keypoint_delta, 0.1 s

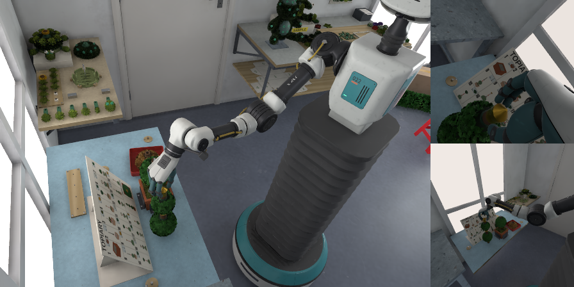R -79 880 623, -2 100 -4, -60 -4 -80, 34, tips 15 22 125, 24 69 126, 7 71 125, -10 40 66, -21 39 59. Base. Camera 1197, 8 71 70, 99 -11 0

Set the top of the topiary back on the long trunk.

R500511500494500493504500506t500505500i500494500m500495500r500500500l500500500 B500500500
